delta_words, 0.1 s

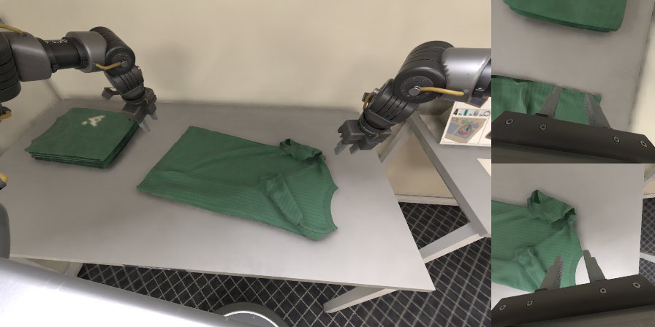R 299 462 441, -7 97 25, 99 5 10, 38. L -341 491 603, -7 97 25, 30 -22 93, 45. Base. Head 12 50. Camera 633, 0 77 64, 100 0 0

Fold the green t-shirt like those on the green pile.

R right 0 tipaway 0 close 3 L left 1 tipaway 0 close 3 B500500500
